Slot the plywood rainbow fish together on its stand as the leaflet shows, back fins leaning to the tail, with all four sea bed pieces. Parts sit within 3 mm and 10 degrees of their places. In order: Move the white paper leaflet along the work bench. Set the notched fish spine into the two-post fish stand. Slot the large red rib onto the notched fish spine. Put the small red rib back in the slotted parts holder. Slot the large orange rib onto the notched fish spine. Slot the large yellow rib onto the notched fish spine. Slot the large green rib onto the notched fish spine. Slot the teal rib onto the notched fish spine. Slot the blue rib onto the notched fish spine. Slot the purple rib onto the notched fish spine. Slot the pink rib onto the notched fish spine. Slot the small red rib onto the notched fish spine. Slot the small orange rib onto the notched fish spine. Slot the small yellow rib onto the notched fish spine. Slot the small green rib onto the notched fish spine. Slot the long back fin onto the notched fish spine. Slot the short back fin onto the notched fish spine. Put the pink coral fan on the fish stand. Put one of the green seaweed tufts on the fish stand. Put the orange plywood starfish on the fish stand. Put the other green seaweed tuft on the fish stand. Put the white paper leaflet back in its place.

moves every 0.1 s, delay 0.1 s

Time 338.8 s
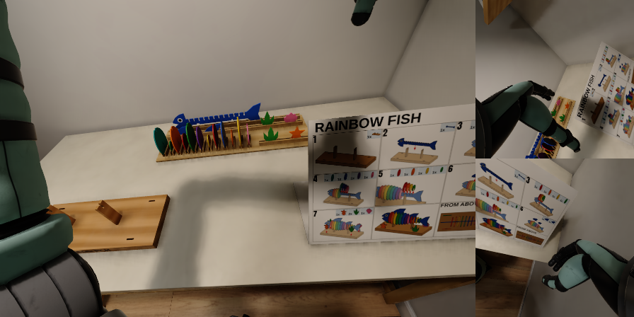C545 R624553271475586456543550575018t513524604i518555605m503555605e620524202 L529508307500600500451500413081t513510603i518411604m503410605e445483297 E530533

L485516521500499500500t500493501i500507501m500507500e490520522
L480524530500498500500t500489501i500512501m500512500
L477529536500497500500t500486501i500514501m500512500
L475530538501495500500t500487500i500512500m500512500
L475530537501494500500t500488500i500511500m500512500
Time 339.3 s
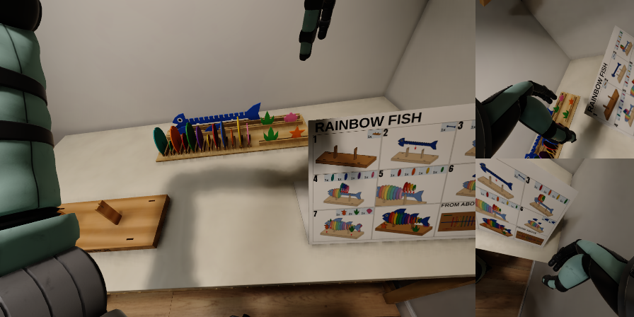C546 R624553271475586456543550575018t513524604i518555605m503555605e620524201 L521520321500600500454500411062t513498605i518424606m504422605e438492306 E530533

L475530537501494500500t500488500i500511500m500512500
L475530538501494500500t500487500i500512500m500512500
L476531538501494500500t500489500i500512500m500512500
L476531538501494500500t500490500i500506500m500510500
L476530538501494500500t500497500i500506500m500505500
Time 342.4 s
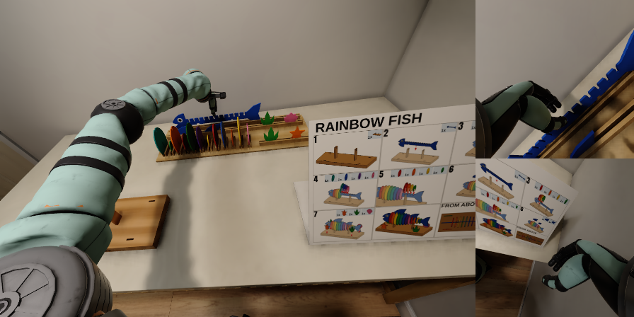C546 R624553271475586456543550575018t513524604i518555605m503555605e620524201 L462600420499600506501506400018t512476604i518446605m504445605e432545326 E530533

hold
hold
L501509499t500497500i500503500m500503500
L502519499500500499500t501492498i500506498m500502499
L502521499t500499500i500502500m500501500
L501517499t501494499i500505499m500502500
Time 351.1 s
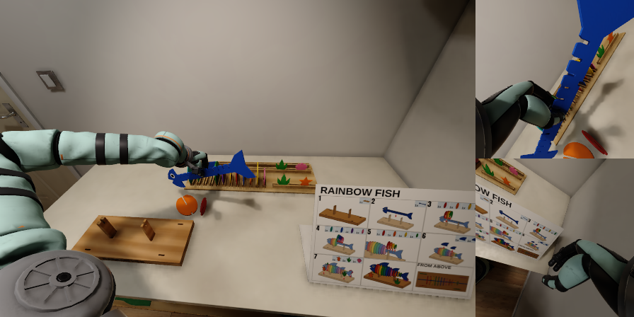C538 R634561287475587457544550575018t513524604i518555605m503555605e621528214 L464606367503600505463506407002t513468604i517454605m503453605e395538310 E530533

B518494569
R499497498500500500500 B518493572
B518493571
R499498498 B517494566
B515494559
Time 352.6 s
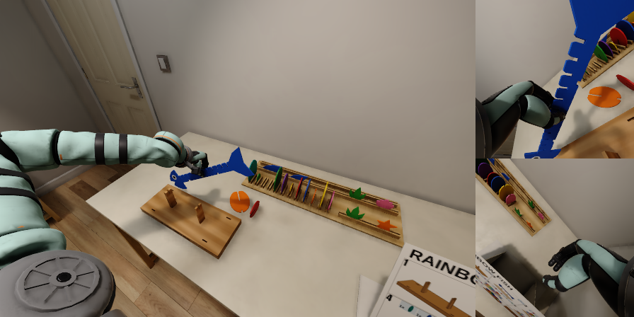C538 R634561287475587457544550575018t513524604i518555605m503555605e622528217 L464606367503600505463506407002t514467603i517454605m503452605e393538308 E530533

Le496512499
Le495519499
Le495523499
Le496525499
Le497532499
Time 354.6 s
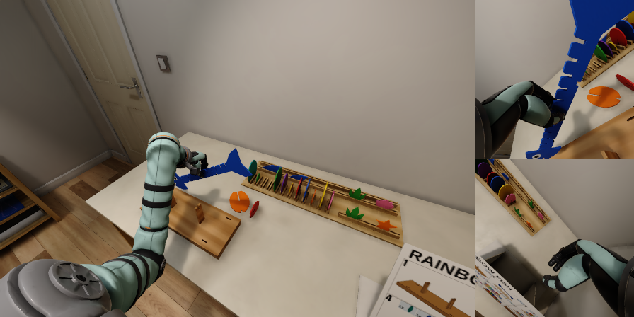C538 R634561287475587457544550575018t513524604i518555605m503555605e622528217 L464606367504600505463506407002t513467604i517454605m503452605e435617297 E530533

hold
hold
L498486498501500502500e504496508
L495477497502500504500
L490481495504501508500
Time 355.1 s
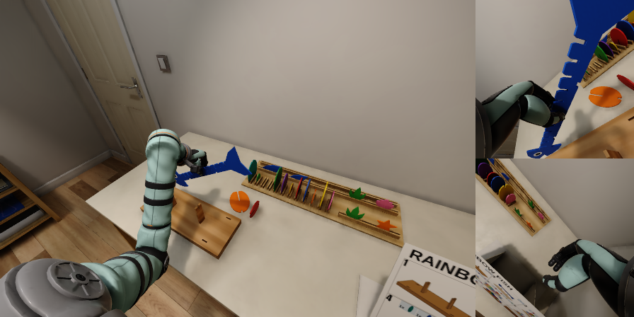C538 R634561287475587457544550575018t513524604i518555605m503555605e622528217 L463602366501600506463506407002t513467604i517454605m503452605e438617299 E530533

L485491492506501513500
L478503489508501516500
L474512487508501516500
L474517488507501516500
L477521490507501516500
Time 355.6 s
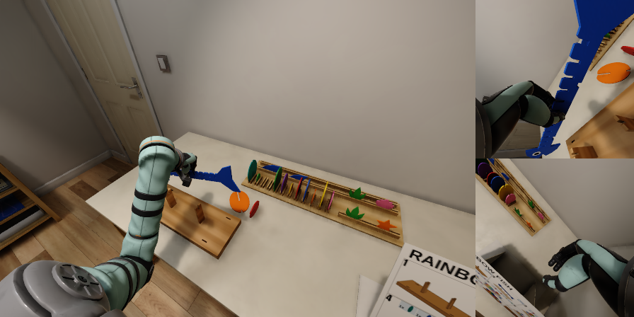C538 R634561286475587457544550575018t513524604i518555605m503555605e622528217 L452603362476595519460508409002t513467604i517454605m503452605e429618295 E530533

L483526491507501516500
L488529493507501514500
L493528496504501509500
L496523498
L498513499
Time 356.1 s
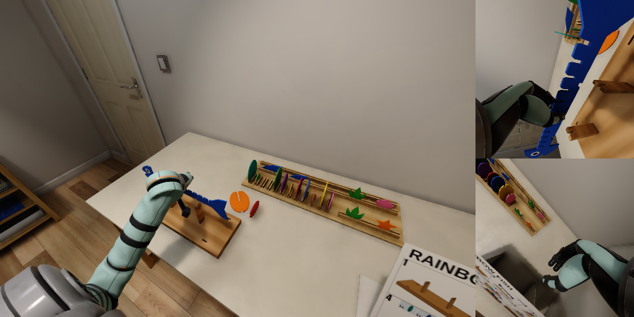C538 R634561287475587457544550575018t513524604i518555605m503555605e622528218 L444618359454584529456507410002t513467604i517454605m503452605e414619279 E530533

hold
Lt501497499
L500498499501500500500
hold
L499498499
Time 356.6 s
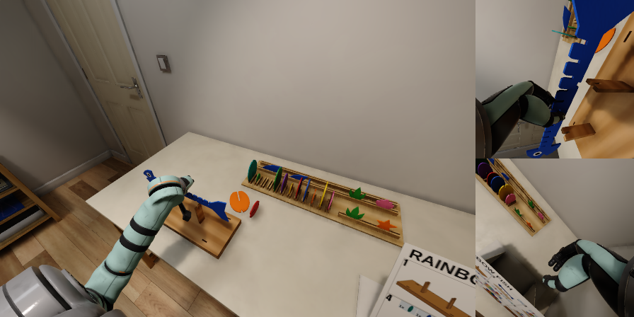C538 R634561287475587457544550575018t513524604i518555605m503555605e622528217 L444620359454584530456508411002t513467604i517454605m503452605e412619276 E530533

hold
hold
hold
L499499499
hold
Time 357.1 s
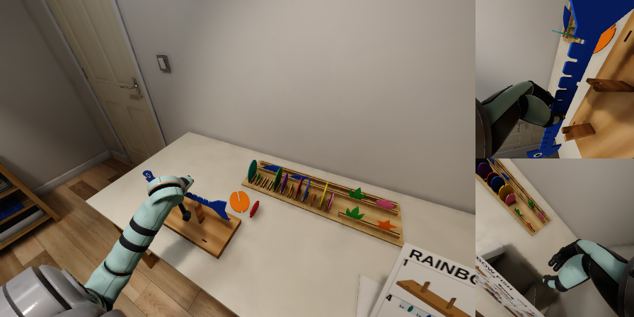C538 R634561287475587457544550575018t513524604i518555605m503555605e622528217 L444620359454584530456508411002t513467604i517453605m503452605e412619276 E530533

L499498499
hold
hold
L500507498500502500500
L501515498500504500500
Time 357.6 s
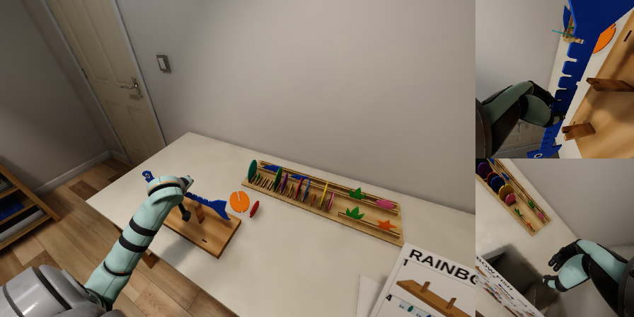C538 R634561287475587457544550575018t513524604i518555605m503555605e622528217 L444620359455584530456508411002t513467604i517453605m503452605e412619276 E530533

L500515498500503500500
L499512499
L499511500
L499510499
L500506499
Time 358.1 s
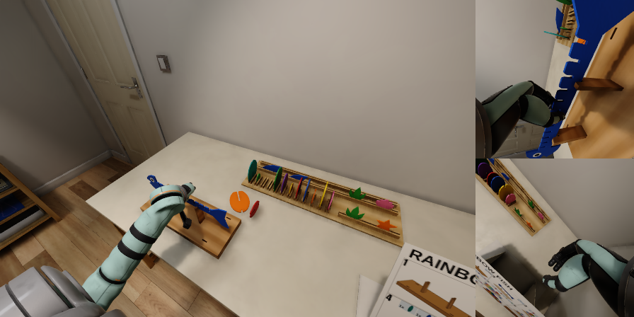C538 R634561287475587457544550575018t513524604i518555605m503555605e622528217 L444629359455584531453508412002t513467604i517453605m503452605e409619272 E530533

L501501498
L501499498
L501500498
L500500499
L499500500
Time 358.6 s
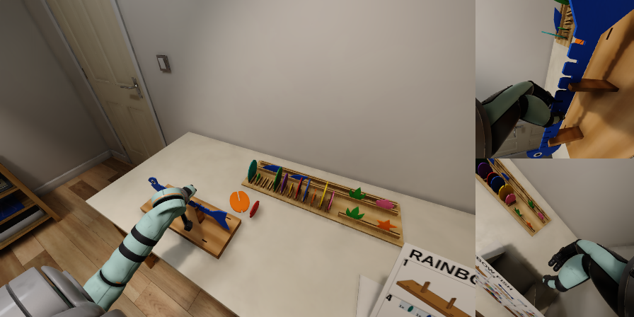C538 R634561287475587457544550575018t513524604i518555605m503555605e622528217 L444630359455584531453508412002t513467604i517453605m503452605e409619271 E530533

L499501500
L499501499
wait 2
Lt500498499i500502500
Lt500499500i500501500
Lt500501500i500499500m500499500
Lt500502500m500498500
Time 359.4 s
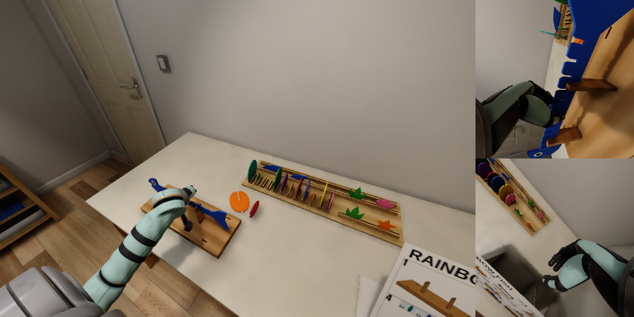C538 R634561287475587457544550575018t513524604i518555605m503555605e622528217 L444631359455584531453508412003t513468604i517453605m503451605e409619271 E530533

Lt500502500i500498500m500497500
Lt500503500i500497500
L500499499
Lt500503500
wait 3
L500498499
L501495499
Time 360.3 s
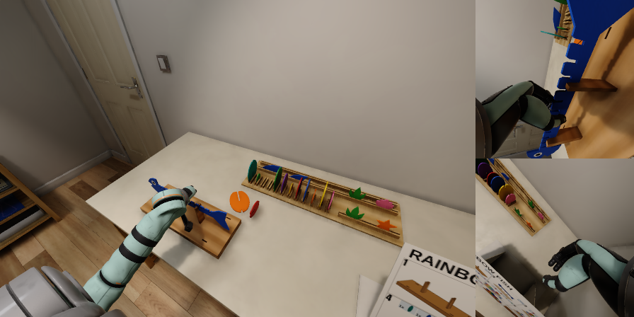C538 R634561287475587457544550575018t513524604i518555605m503555605e622528217 L444631359455584531453508412010t513472604i517449605m503449605e409619270 E530533

L507485495
L515475491
L525478493500502501500
L534486499500504500500
L542494504500512500500
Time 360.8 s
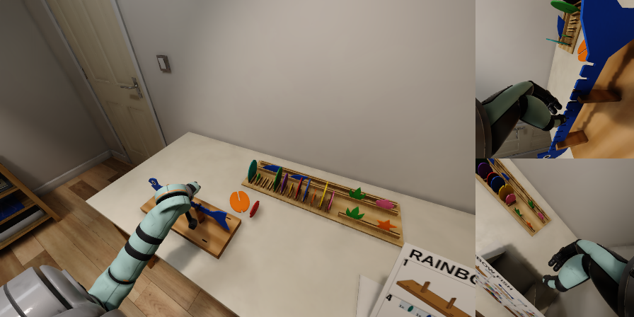C538 R634561287475587457544550575018t513524604i518555605m503555605e622528218 L449624356456584532452508412011t513472604i517449605m503449605e415621274 E530533

L547499507499520500500
L549501508499525500500e500490527
L549502509499527500500
L548502509499528499500
L549502509499528499500
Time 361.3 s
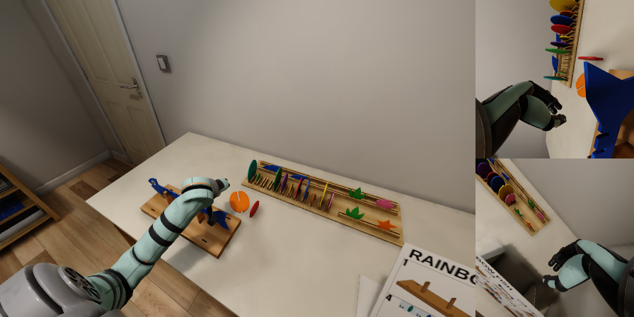C538 R634561287475587457544550575018t513524604i518555605m503555605e622528217 L474623360467584543427506432011t513472604i517449605m503449605e420619287 E530533

L549502509498528499500
L549502509498529499500
L549501509499529499500
L548501509499528499500e524485528
L548501510499528499500e530484527
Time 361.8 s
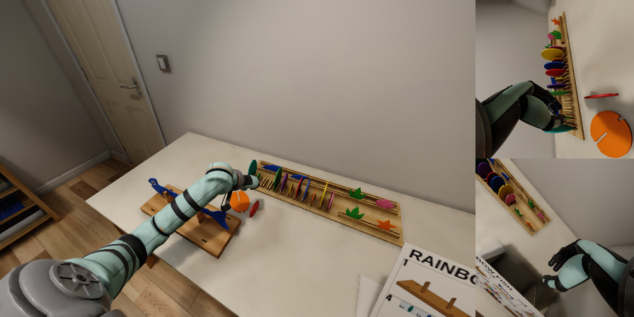C538 R634561287475587457544550575018t513524604i518555605m503555605e622528217 L506625366495585552401504483011t513472604i517449605m503449605e427610304 E530533

L549501510499528499500e535482528
L549501511499528499500e541481526
L549501511499527499500e549479523
L549501511499524499500e556477518
L546500510499521499500
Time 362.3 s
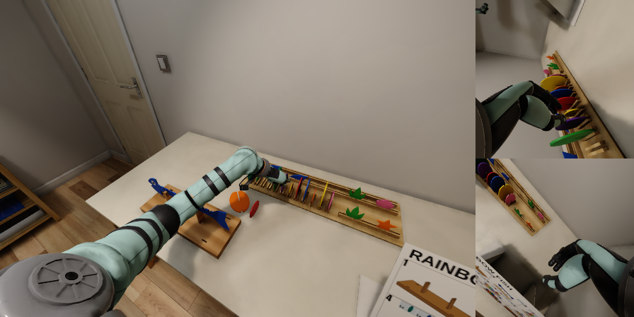C538 R634561286475587457544550575018t513524604i518555605m503555605e622528217 L534627371521586546406504535011t513472604i517449605m503449605e447601318 E530533

L537500507499513500500
L526499504500505500500
L513499501
hold
hold
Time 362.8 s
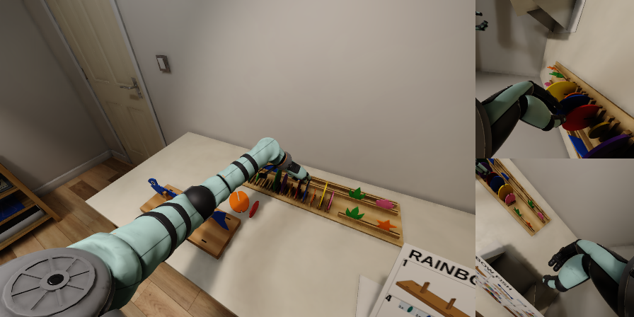C538 R634561286475587457544550575018t513524604i518555605m503555605e621528217 L552628375530587539416505554011t513472604i517449605m503449605e468591321 E530533

hold
hold
hold
L501503501500500499500
L502508503
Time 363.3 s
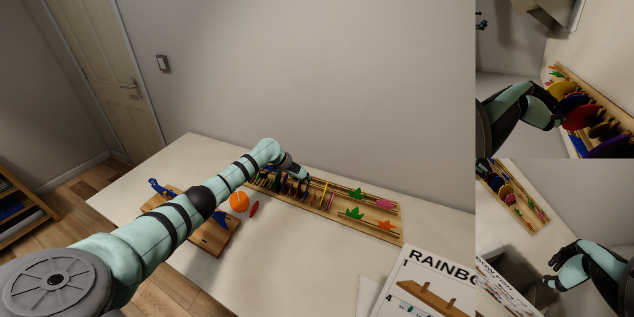C538 R634561286475587457544550575018t513524604i518555605m503555605e622528217 L552628375530587539416505554011t513472604i517449605m503449605e469591321 E530533

L502509504
L502507503
L501503501501500500500
hold
hold
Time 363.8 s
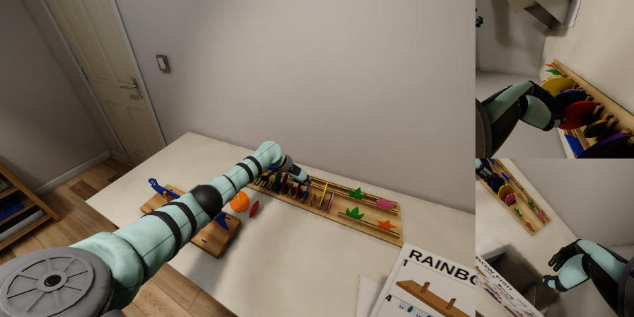C538 R634561286475587457544550575018t513524604i518555605m503555605e622528217 L554632377531586540416506554011t513472604i517449605m503449605e473589321 E530533

hold
hold
L498498499
L497498499
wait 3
Lt500496500i500505500m500505500
hold
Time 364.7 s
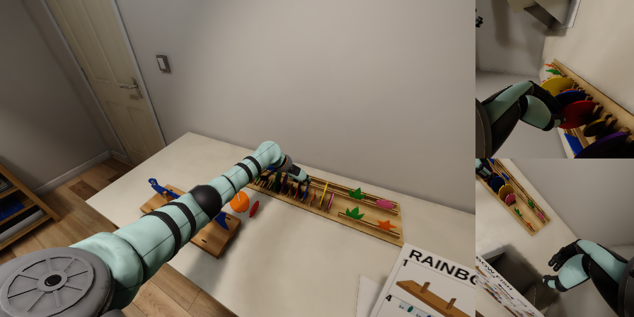C538 R634561286475587457544550575018t513524604i518555605m503555605e622528217 L554632377531586540416505554011t513472604i517449605m503449605e473589321 E530533

Lt500496500i500505500m500506500
Lt500496501i500506500m500506500
Lt500498501m500505500
Lt500497499i500503499m500501499
Lt501496497i500502498
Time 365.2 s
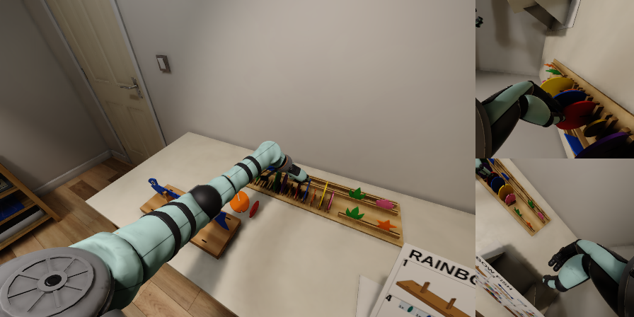C538 R634561286475587457544550575018t513524604i518555605m503555605e622528217 L554632377531586540416505554001t513469605i518455606m503455606e473589321 E530533

Li500501498
Lt501496498i500499499
Lt500495499
L499497498
L498495498
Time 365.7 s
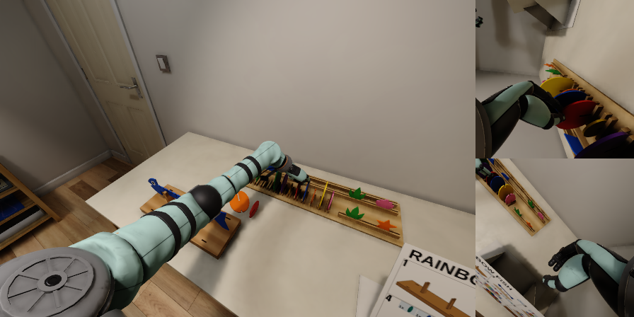C538 R634561286475587457544550575018t513524604i518555605m503555605e622528217 L554632377531586540416505554002t513469604i518455605m503455605e473589321 E530533

L498490499i500503499m500502499
L499483499
L497474496
L494464492
L492456488
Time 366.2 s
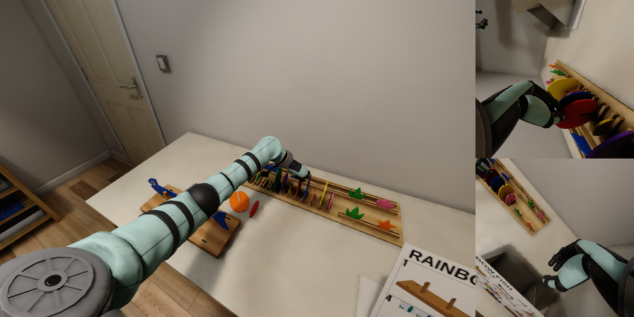C538 R634561286475587457544550575018t513524604i518555605m503555605e622528217 L553625376531586540416505554001t513468604i518455605m503455605e470589322 E530533

L491451487
L489448486
L487448486
L480453488
L469460490
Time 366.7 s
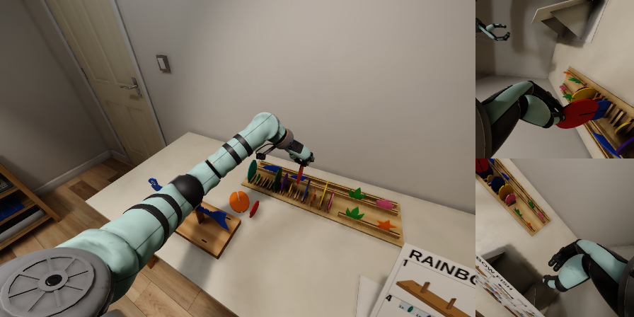C538 R634561286475587457544550575018t513524604i518555605m503555605e622528217 L548599370531586540416505554001t513468604i518455605m503455605e460584327 E530533

L458473493
L449487497
L445497500
L445503502
L446505502
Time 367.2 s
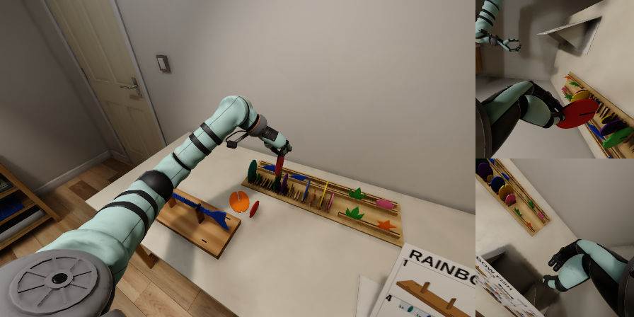C538 R634561286475587457544550575018t513524604i518555605m503555605e622528217 L525588367531586541416505554001t513468604i518455605m503455605e440582328 E530533

L446505502
L445505502
L445505502e465502483
L445505502e468502482
L445506502
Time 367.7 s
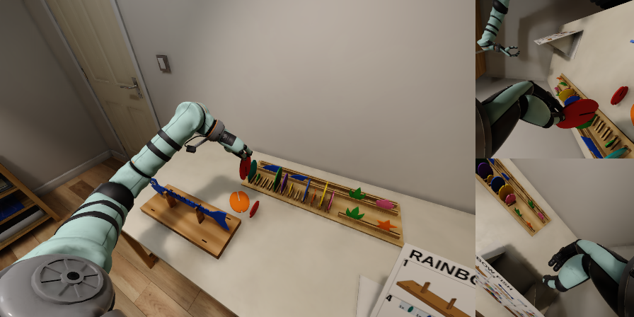C538 R634561286475587457544550575018t513524604i518555605m503555605e622528217 L496591368531586540416506554001t513468604i518455605m503455605e417584320 E530533

L445506502
L446505502
L446505502
L445505502
L445505501
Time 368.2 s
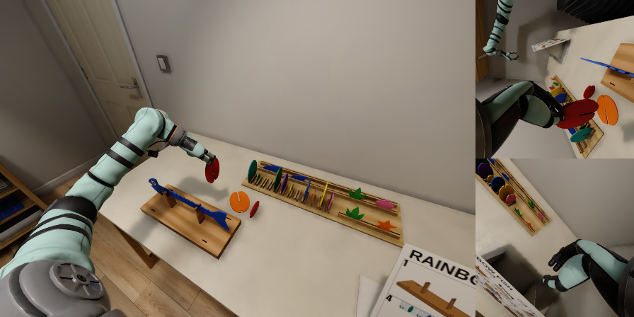C538 R634561287475587457544550575018t513524604i518555605m503555605e622528217 L467595370531586540416506554001t513468604i518455605m503455605e400583309 E530533

L445505501
L446505502
L446505502e490495491
L446505502
L446505501
